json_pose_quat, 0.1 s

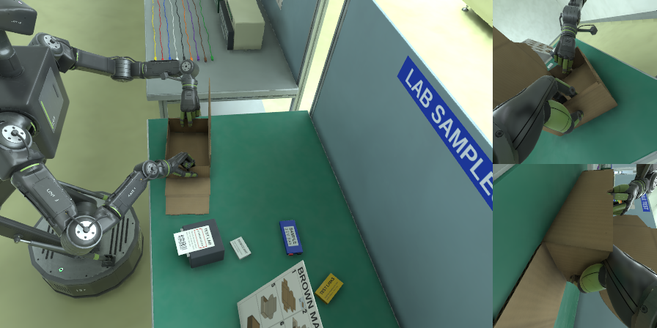R 540 -98 27, 77 -9 -64, 16 99 5, 0, tips 9 40 123, 24 49 125, 7 51 124, -10 43 56, -22 42 51. L 516 144 53, -1 -26 -97, 3 97 -26, 2, tips 18 -37 121, 29 -54 125, 1 -55 124, -10 -43 56, -22 -42 51. Base. Camera 531 -945 1117, 15 62 -77, 99 -12 10
{"right": {"position": [0.540, -0.098, 0.027], "rotation": [0.427, 0.082, 0.900, -0.012], "gripper": 0.000, "thumb": [0.009, 0.040, 0.123], "index": [0.024, 0.049, 0.125], "middle": [0.007, 0.051, 0.124], "ring": [-0.010, 0.043, 0.056], "little": [-0.022, 0.042, 0.051]}, "left": {"position": [0.516, 0.144, 0.053], "rotation": [0.003, -0.014, -0.991, 0.130], "gripper": 0.002, "thumb": [0.018, -0.037, 0.121], "index": [0.029, -0.054, 0.125], "middle": [0.001, -0.055, 0.124], "ring": [-0.010, -0.043, 0.056], "little": [-0.022, -0.042, 0.051]}, "base": [0.000, 0.000, 0.000]}

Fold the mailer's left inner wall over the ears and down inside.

{"right": {"position": [0.540, -0.101, 0.014], "rotation": [0.429, 0.080, 0.900, -0.019], "thumb": [0.021, 0.082, 0.098], "index": [0.017, 0.027, 0.114], "middle": [0.004, 0.034, 0.113], "little": [-0.021, 0.042, 0.050]}, "left": {"position": [0.517, 0.146, 0.055], "rotation": [0.006, -0.014, -0.979, 0.205], "gripper": 0.000, "thumb": [0.021, -0.071, 0.102], "index": [0.020, -0.034, 0.115], "middle": [0.005, -0.039, 0.115], "ring": [-0.011, -0.043, 0.055]}}
